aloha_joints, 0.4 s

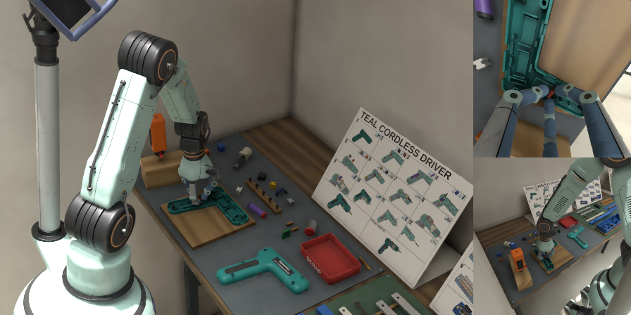R joints -32 18 127 -14 27 -124, 311 196 37, 4 -1 -100, -98 20 -4, 16, tips 0 -15 147, 12 7 146, -18 5 147. Torso joints 256. Base. Camera -339 -1124 1263, 41 69 -59, 86 -51 0
[-0.553, 0.310, 2.220, -0.251, 0.466, -2.170, 0.11, 0.000, -0.015, 0.147, 0.012, 0.007, 0.146, -0.018, 0.005, 0.147, 0.256, 0.000, 0.000, 0.000]

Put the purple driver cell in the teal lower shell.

[-0.488, 0.295, 2.146, -0.156, 0.574, -2.233, 0.09, 0.000, -0.016, 0.147, 0.012, 0.007, 0.146, -0.010, 0.009, 0.146, 0.256, 0.000, 0.000, 0.000]
